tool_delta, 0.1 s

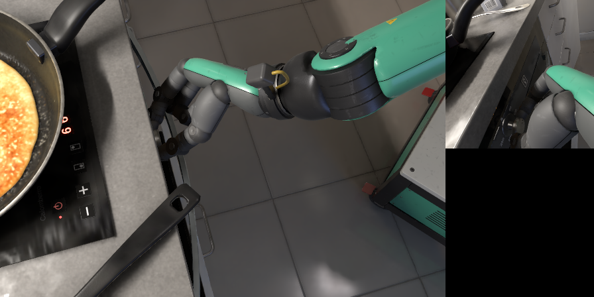R -69 600 262, -65 60 -47, -41 25 88, 10, tips 19 37 153, 24 79 154, 9 55 80. Camera 1406, 2 92 38, 100 -2 0

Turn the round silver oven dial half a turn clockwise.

R499501499512503514490t505522493i503478492m500501498
